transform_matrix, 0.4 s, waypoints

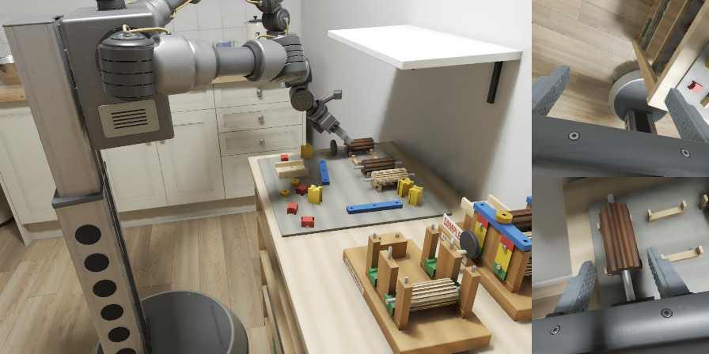R 689 46 76, 69 -13 -71, -18 -98 0, 60. L 552 311 220, 0 0 -100, 0 -100 0, 110. Base. Camera 85 -1048 575, 25 85 -46, 95 -31 -5
right matrix: 0.697 -0.180 0.695 0.689 -0.128 -0.984 -0.126 0.046 0.706 -0.001 -0.708 0.076; gripper: 0.060
left matrix: 1.000 0.000 -0.001 0.552 0.000 -1.000 -0.001 0.311 -0.001 0.001 -1.000 0.220; gripper: 0.110
base: 0.000 0.000 0.000

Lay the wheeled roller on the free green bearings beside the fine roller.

right matrix: 0.700 -0.155 0.697 0.721 -0.110 -0.988 -0.109 0.040 0.706 0.000 -0.708 0.045
left matrix: 1.000 0.000 0.000 0.552 0.000 -1.000 0.000 0.310 0.000 0.000 -1.000 0.220
